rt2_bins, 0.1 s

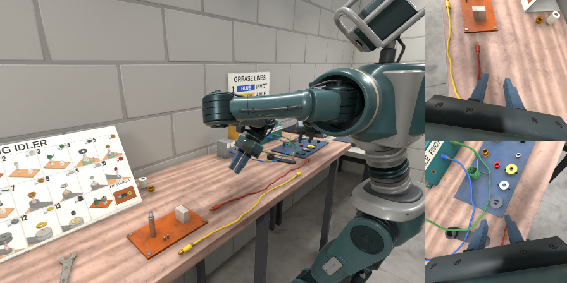R 374 -166 108, 39 -40 -83, -71 -70 0, 36. L 345 323 103, 15 57 -81, 97 -25 0, 33. Base. Camera -256 858 451, 77 -56 -29, -59 -80 -3

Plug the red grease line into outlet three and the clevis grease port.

0 118 134 123 128 128 118 172 120 142 123 128 128 140 179 128 128 128
